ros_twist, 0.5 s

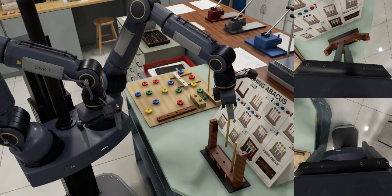R 308 16 1040, 0 0 -100, 0 -100 0, 110. L 504 419 1002, 15 14 -98, 67 -74 0, 7. Base. Camera 927 -244 1613, -67 48 -57, 63 77 -9

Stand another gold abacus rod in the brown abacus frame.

right_twist: {linear: {x: 0.000, y: -0.001, z: 0.000}, angular: {x: 0.00, y: 0.00, z: 0.00}}
right_gripper: {position: 0.110}
left_twist: {linear: {x: 0.015, y: -0.026, z: -0.082}, angular: {x: 0.00, y: 0.00, z: 0.00}}
left_gripper: {position: 0.000}
cmd_vel: {linear: {x: 0.000, y: 0.000}, angular: {z: 0.000}}
